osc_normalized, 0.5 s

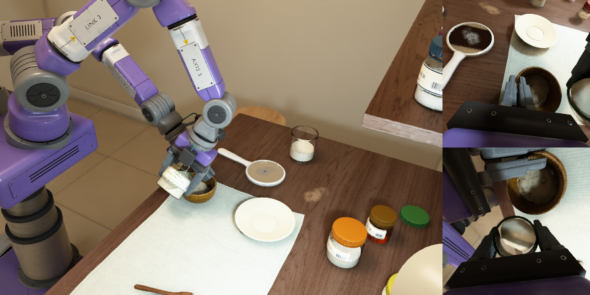R 134 -458 86, -28 38 -88, 2 -92 -40, 72. L 240 -482 41, -5 -72 -69, -100 2 5, 8. Camera -473 -918 717, 72 40 -57, 49 -87 2

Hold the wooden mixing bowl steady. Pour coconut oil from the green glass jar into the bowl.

[-0.002, 0.002, 0.000, 0.072, 0.251, 0.003, -0.31, 0.000, 0.000, 0.000, 0.000, 0.000, 0.000, 0.99]
